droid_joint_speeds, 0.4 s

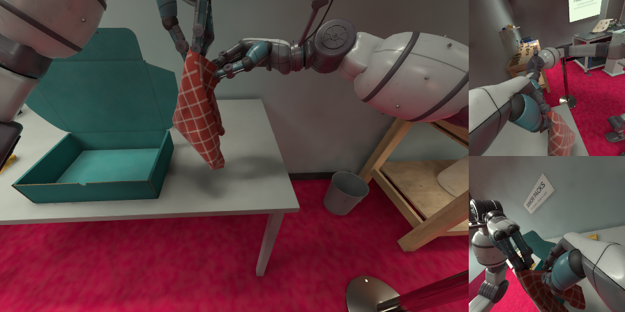R joints 115 54 -72 108 130 -36 37, 699 -12 349, -40 86 -31, 91 42 0, 0, tips 22 51 151, 30 70 153, 6 70 153. L joints 117 28 -45 88 112 -102 -11, 677 44 392, -30 -3 -95, -8 100 -1, 0, tips 18 -52 153, 31 -64 155, 7 -61 153. Torso joints 336. Base. Head -5 42. Camera 247 -7 492, 74 -7 -67, -9 -100 0

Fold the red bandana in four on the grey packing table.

[0.00, 0.00, 0.00, 0.00, 0.00, 0.00, 0.00, 1.00, 0.008, 0.070, -0.025, 0.000, -0.045, -0.017, 0.000, -0.026, -0.009, 0.00, 0.00, 0.00, 0.00, 0.00, 0.00, 0.00, 1.00, 0.000, 0.000, 0.000, 0.000, 0.000, 0.000, 0.000, 0.000, 0.000, 0.000, 0.000, 0.000, 0.000, 0.00, 0.00]
